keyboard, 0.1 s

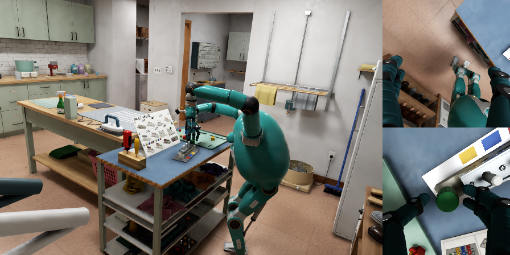R 65 687 1901, 7 100 -5, -77 2 -64, 51, tips 0 -35 145, 12 33 146, -12 34 147. L 19 441 1337, 0 100 1, -19 -1 98, 126, tips 0 75 145, 12 -74 147, -12 -74 147. Base. Camera 1597, 2 29 96, 100 -7 0

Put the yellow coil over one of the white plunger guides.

R> r6 w1 z3 thumb 0 -2 0 index 0 2 0 middle 0 2 -1
